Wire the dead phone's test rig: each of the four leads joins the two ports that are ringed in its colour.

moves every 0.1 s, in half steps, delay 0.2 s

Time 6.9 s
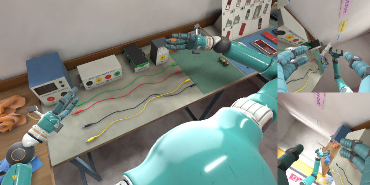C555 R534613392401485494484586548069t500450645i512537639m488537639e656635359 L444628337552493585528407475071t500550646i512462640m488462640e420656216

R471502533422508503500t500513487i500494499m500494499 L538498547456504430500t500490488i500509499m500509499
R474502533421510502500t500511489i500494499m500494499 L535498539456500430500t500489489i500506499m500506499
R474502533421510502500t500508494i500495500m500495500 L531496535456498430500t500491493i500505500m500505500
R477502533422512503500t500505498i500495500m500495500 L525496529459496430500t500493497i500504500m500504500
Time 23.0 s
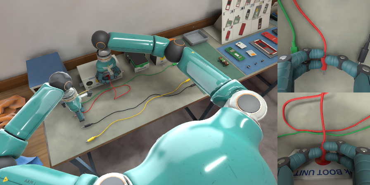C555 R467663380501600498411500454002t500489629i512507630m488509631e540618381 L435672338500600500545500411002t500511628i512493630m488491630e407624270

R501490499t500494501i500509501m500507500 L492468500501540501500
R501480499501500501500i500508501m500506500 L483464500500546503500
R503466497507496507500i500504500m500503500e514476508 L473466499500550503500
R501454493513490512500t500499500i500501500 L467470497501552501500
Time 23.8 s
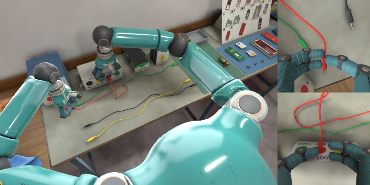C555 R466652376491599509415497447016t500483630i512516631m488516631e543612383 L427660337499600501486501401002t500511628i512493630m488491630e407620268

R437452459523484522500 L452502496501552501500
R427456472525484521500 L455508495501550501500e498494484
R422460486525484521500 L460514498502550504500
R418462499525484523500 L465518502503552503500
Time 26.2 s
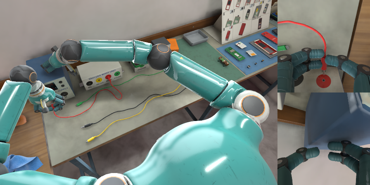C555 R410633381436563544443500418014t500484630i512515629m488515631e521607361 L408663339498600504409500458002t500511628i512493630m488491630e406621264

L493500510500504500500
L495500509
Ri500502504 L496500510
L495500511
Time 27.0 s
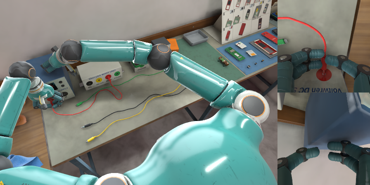C555 R410633381436563544443499418014t500484630i512514630m488515631e521607361 L406663343498600504409500459002t500511629i512493630m488491630e407621268

Ri500504505 L493500513
R501526501 L493498516
L492500517
L492500517
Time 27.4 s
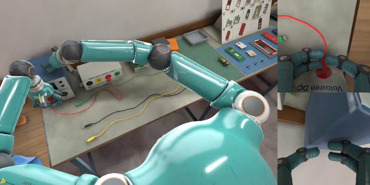C555 R410633381436563544443499418014t500484630i512515630m488515631e521607361 L405663345498600503409500460002t500511629i512493630m488491630e407622271

L491500519
Ri500505504 L491502519
L491502519
hold
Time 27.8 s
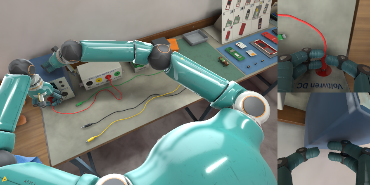C555 R411633381436563544443500418014t500484630i512515631m488515631e521608361 L404663345498600503409500460002t500511629i512493629m488491630e408622272

hold
L489502523
L488502524
Ri500506503
L489502523
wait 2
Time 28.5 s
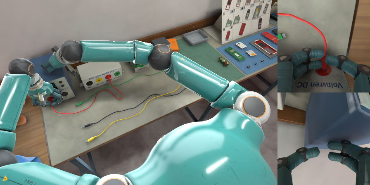C555 R411633381436563544443500418015t500484630i512515631m488515631e521608361 L404663346498600503408500460002t500511629i512493629m488491630e408622273

L489502526
L488502527
hold
hold
L488504524
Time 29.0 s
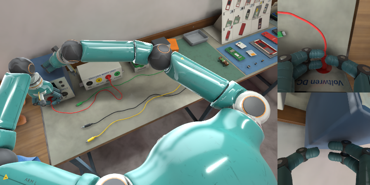C555 R411633381436563544443500418015t500484630i512516631m488515631e521608362 L404663347498600503409500460002t500511629i512493629m488491630e408622273

hold
L487504526
hold
L488504524
hold
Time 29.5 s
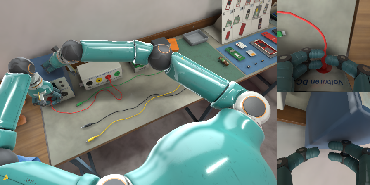C555 R411633381436563544443500418015t500484630i512516631m488515631e521608361 L404663347498600504409500459002t500511629i512493629m488491630e408622274

hold
L491504524
L489504526
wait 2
L495502511
Ri500504503 L500502500
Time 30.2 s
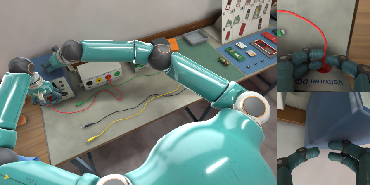C555 R411633381436563544443500418015t500484630i512516631m488515631e521608361 L403663347498600503409500459002t500511629i512493629m488491630e408622274

L501502499
L501502499
Ri500505504
hold
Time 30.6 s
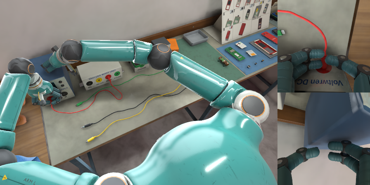C555 R410633381436563544443499418015t500484630i512515630m488515631e521607362 L403662347498600504409500459002t500511629i512493629m488491630e408622273

R501524501t500496500i500509504m500504500 Lt500482487m500516490
R501516499t500487500i500520503m500513500 L500500500t500488491i500509494m500510493
R501504499t500482503i500532508m500521506 L499500499t500500498i500497499m500499498
R500484494t500482510i500542515m500521515 Lt500508502i500489501m500491500
R503464491t500474515i500550512m500523513 L499498499t500510502i500488501m500490500
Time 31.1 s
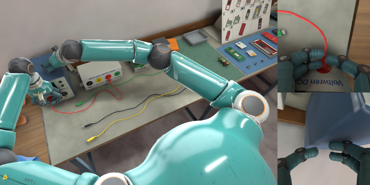C555 R411633382437564544443500418023t500479630i512518630m488520631e521607362 L404662347498600504409500459002t500511629i512493629m488491630e408622273

R527466489t500475511i500540503m500523508 L499496499t500509501i500490502m500491501
R561476489500502500500i500507502e549478555 L500490500t500504500i500496501m500496501
R583494488494510500500i500490503e561482561 L503480500t500500499
R590506486489518500500t500497500i500486503 L503472497500498500500e500482500
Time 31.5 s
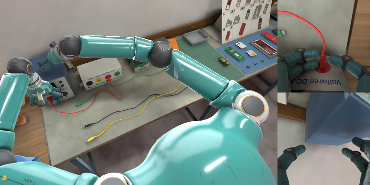C555 R413627380437564544443500418093t500449644i512570644m488549645e523604363 L403662346498600504409500459021t500520630i512482630m488482630e408621272

R592512488484526499500 L505468491499486499500m500501500
R592510491483530500500i500496500 L515466487499472499500
R593514492482532499500i500498500 L532480484499460499500
R593516495479534499500 L546490483499452499500
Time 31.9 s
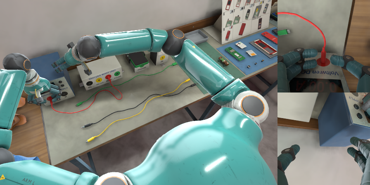C555 R432627377442567547434495425100t500441645i512560646m488557646e535601375 L404656346498600504410500456023t500520629i512481631m488480631e408618272

R592516496480534500500 L553498485499450499500
R592516499482534499500 L555502489497448497500
R592518502480534498500e543502524 L555504494498448496500e501484501
R592518505479534499500e546502524 L557504501500448497500e503478506
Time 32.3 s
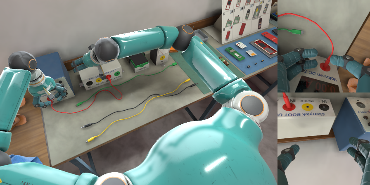C555 R452630376453572550418485445100t500441646i512558646m488557646e545602382 L413653342498600503430500429022t500520629i512481631m488481631e407617270

R594516506480534500500e547504526 L557504507499448499500
R592516508482534499500e557488521 L554506513497448497500e503500514
R589516510482534499500e563478518 L547506520498448496500e508506532
R589516513482534499500e570474514 L540508524499448499500e511512538
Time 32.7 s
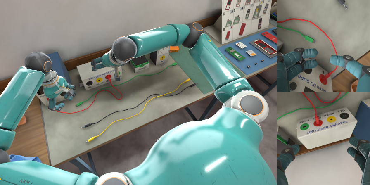C555 R475634377466580550407477472100t500441646i512558646m488557646e558602388 L427654343498600501467500406022t500520629i512481631m488481631e408614273

R590518516480532500500e574484515 L530514526499448499500e509510534
R590516519480532500500 L519516521500450497500
R588518520482532499500 L509518511500456497500
R588518523482534499500 L504516504499464499500
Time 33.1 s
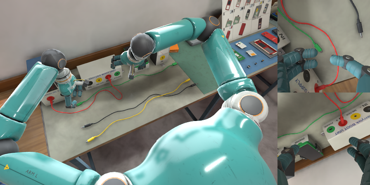C555 R493638380476585546403475496100t500441646i512558646m488557646e570598391 L434656347499600500501500400022t500520629i512481631m488481631e410616279

R587516528482534499500 L501508501500478500500
R588516529480532500500 L500502500500492500500
R587518530482532502500e592506493
R586518535483532500500e587502486
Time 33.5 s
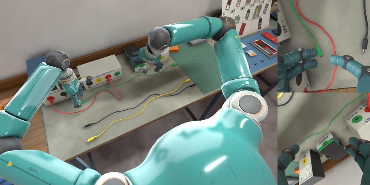C555 R515642385488592537407476527100t500441646i512558646m488557646e592602393 L435659349500600500527500404022t500520629i512481631m488481631e410617281

R583518538482532499500e589502482
R583518540480532500500e586504477
R583520543483534500500 L500502500
R580520546483532500500
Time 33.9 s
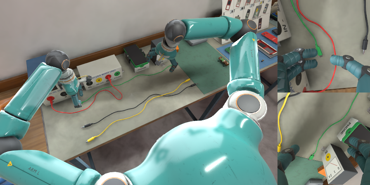C555 R534646392494596526417481552100t500441646i512558646m488557646e612602389 L435658349500600500527500404022t500520629i512481631m488481631e410617281

R575520546483532500500
R568520545483532500500
R553522540483532500500
R542522534483532500500
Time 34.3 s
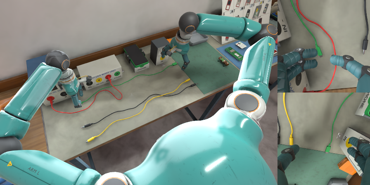C555 R549650400498599516430488570100t500441646i512558646m488557646e624603384 L435659349500600500527500404022t500520629i512481631m488481631e410617281

R526520522483528500500
R513518512487522502500
R504512507494514500500
hold
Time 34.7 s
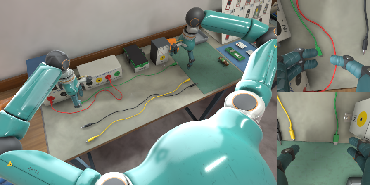C555 R559654407500600503448498586100t500441646i512558646m488557646e629604381 L435659349500600500527500404022t500520629i512481631m488481631e410617281

hold
hold
R497508497 L497508503
R494516497 L496518507500502500500
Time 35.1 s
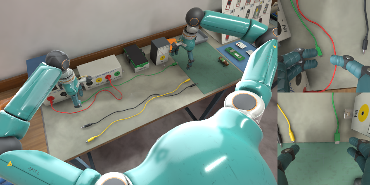C555 R559656408500600500454500589100t500441646i512558646m488557646e629605382 L435659349500600500527500404022t500520629i512481631m488481631e410617281

R493528499 L493530513
R493538499 L490540516500502500500
R493542499 L493546513
R496540499 L496544507
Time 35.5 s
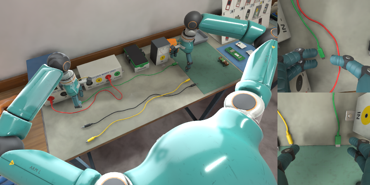C555 R558662407500600500454500589100t500441646i512558646m488557646e628607382 L434665351500600500526500403022t500520629i512481631m488481631e411620282

R499534499 L499534501
R500522500 L500522500
R501510501 L500512500
L500508500
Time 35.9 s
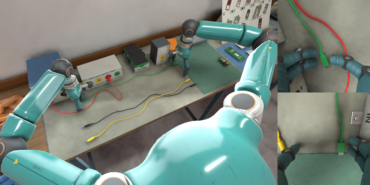C555 R557669407500600500454500589100t500441646i512558646m488557646e628609383 L433672352500600500526500403022t500520629i512481631m488481631e411624282

R500500500 L500504500
hold
hold
R501500496t500508500i500490500m500490500 Lt500500501m500499501
R504500493t500512500i500487500m500487500
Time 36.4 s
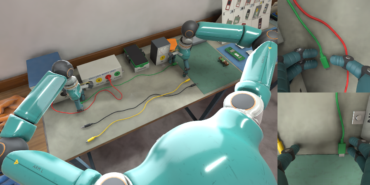C555 R557669407500600500454500589100t500441646i512558646m488557646e628609383 L433673352500600500526500403022t500520629i512481630m488482630e411624282

R507500490i500488500
R507500487t500507500
R507500487t500499500i500499500m500499500
R507500487t500503500i500492500m500492500
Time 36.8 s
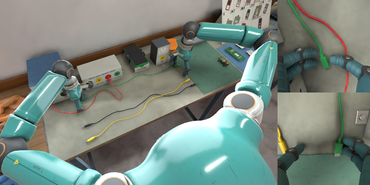C555 R558669405500600500454500589077t500452646i512546646m488546646e629608382 L433672352500600500526500403022t500520629i512481631m488481630e411624282

R505500489t500498500i500499501m500499501
R504500490t500501500i500498500m500498500 Li500499500
Rt500513499i500492499m500492499 Lt500501501m500498501
Rt500523497i500483498m500483498
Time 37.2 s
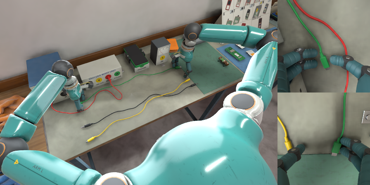C555 R560669402500600501454499589073t500452646i512542647m488542647e631607381 L433672352500600500526500403022t500520629i512481631m488481630e411624282

Ri500487498m500487498
Rt500491501i500509501m500509501
Li500501500
Rt500488499i500509497m500509497 Lt500498501i500502500m500501501
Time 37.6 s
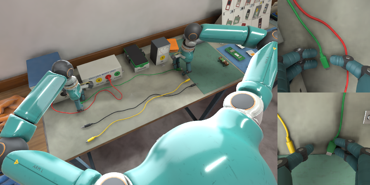C555 R560669402500600500454500589040t500472643i512529645m488529645e631607381 L433672352500600500526500403022t500520629i512481630m488481630e411624282

R497502503500506500500t500502491i500493484m500493484 Lt500495500i500505500m500504500
R494502506500516500500t500509486m500490485 Li500505500m500505500
R493502510499522499500t500510487i500491490m500491490 Li500505500m500505500
R492500512500522500500t500508492i500491497m500491497e489496506 Lt500497500i500505500m500505500
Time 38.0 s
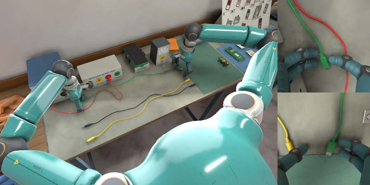C555 R560669402500600500457500590056t500461640i512534637m488534637e631607381 L433672352500600500526500403017t500517629i512484630m488483630e411624282

R489502512500520500500i500492499m500494499 Li500505500m500505500
R489500512500520500500t500503499m500494499 Lt500497500i500505500m500504500
R492502509500522500500t500505500 Lt500502500i500500501m500504500
R493502507500522500500t500501500i500498500 Lt500496497i500504498m500503498
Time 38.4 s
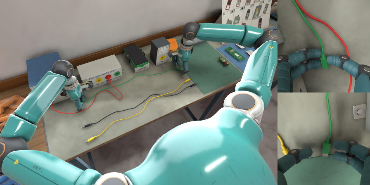C555 R558669405500600500474500596036t500471629i512524631m488524631e628608383 L433673352500600500525500403008t500514629i512489631m488489630e411624282

R496510504500514500500t500502499i500496499m500496499 Lt500489493i500509495m500509495
R499522501t500501500i500499500m500499500 Lt500482488i500514491m500513492
R500524500t500504499i500497499m500497499 Lt500481488i500515491m500515491
R500516500t500502500i500502500m500502500
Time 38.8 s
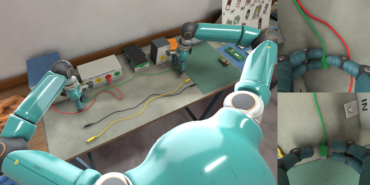C555 R557672406500600500484500599030t500474629i512521630m488521630e627609383 L433673352500600500526500403005t500513629i512492629m488490630e411624282

Lt500481487m500516491
Rt500500501m500502501
Li500514491m500517490
hold
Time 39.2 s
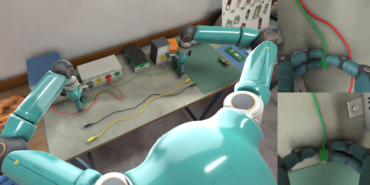C555 R557674406500600500484500599029t500476629i512522630m488522630e627609384 L433673352500600500526500403005t500513629i512492630m488490630e411624282

R499502501
hold
hold
R500502500
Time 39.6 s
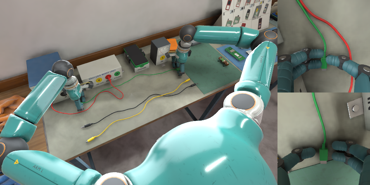C555 R557674406500600500484500599029t500476629i512523630m488522630e627610384 L433673352500600500526500403005t500513629i512492630m488489630e411624282

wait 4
Rt500500501m500501501
hold
hold
hold
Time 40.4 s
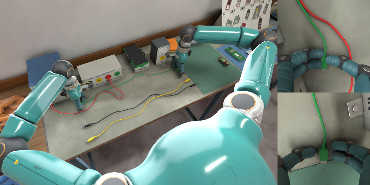C555 R557674406500600500484500599029t500477630i512523630m488523631e627609384 L433673352500600500526500403005t500513629i512493630m488489630e411624282

hold
hold
hold
Rm500501500
hold
hold
hold
Rt500499500
hold
hold
hold
hold
hold
hold
hold
Rm500500501
hold
hold
hold
hold
hold
hold
Rt500500501
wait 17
Rt500499500
hold
hold
hold
hold
Rm500501500
hold
hold
Rt500500501
Rt500500501
hold
hold
Rm500500501
hold
hold
hold
hold
hold
Rt500499500
hold
hold
hold
hold
Rt500501500
Rt500501500
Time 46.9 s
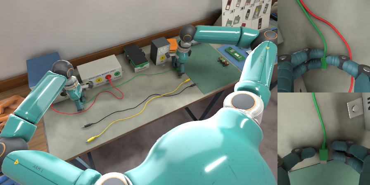C555 R557674406500600500484500599029t500477629i512523630m488522631e627609384 L433673352500600500526500403005t500513629i512493630m488489630e411624282

hold
hold
hold
Rt500499500
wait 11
Rt500500501m500501500
hold
hold
hold
Rt500501500
Rt500505500i500495500m500495500
hold
Rm500495500
Rt500502500i500495500m500495500
Rt500502500i500495500m500495500
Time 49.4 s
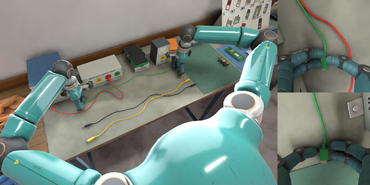C555 R557674406500600500484500599021t500481629i512519630m488519630e627610384 L433673352500600500526500403005t500513629i512493630m488489630e411624282

Rt500502500m500495500
Rt500503500i500495500m500495500
Rt500504500i500495500m500495500
Rt500499500i500495500m500501500
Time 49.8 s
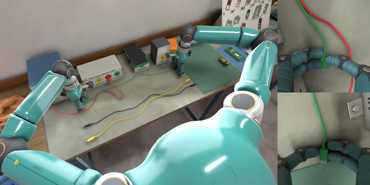C555 R557674406500600500484500599015t500482629i512514630m488514630e627610384 L433673352500600500526500403005t500513629i512493630m488489630e411624282

Ri500495500m500501500
Ri500495500
Rt500501500i500500499
Rt500509496i500495497m500494497
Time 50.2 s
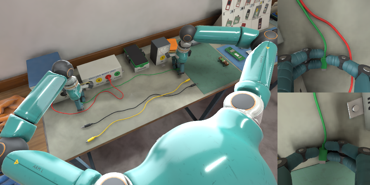C555 R557674406500600500484500599012t500482629i512509631m488513630e627609384 L433673352500600500526500403005t500513629i512493630m488489630e411624282

Rt500516491i500489493m500488493
Rt500520488i500485491m500484491
Ri500485491
Rm500484491
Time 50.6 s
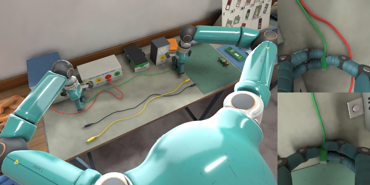C555 R557674406500600500484500599008t500485628i512508630m488512630e627610384 L433673352500600500526500403005t500513629i512493630m488489630e411624282

Rm500483491
Rt500519487i500485490
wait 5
R499492501500488500500
R497480500500472500500
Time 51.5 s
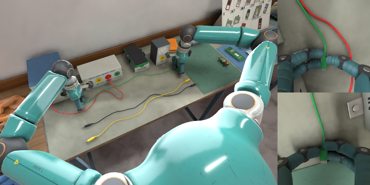C555 R557674406500600500484500599007t500486629i512507630m488513630e627609384 L433673352500600500526500403005t500513629i512493630m488489630e411624282

R487468496500462500500
R474462489500456500500
R450462480500452500500
R433466475500452500500
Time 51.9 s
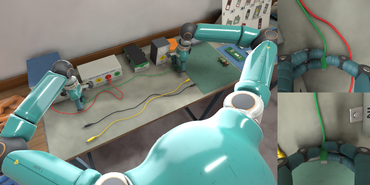C555 R555669405500600500463500593007t500486629i512507630m488513631e625609385 L433673352500600500526500403005t500513629i512493630m488489630e411624282

R420472468500452500500e430500530
R414476465500454500500
R410482464500454500500
R410488461499452501500
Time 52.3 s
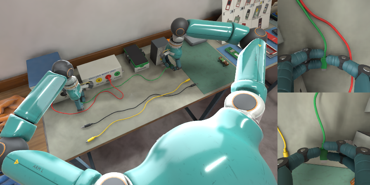C555 R542662401500600500436500577007t500486629i512507630m488513631e616609389 L433673352500600500526500403005t500513629i512493630m488489630e411624282

R410492461499452501500
R410494464500454500500
R410500464500454500500e407500505
R410504461501452501500
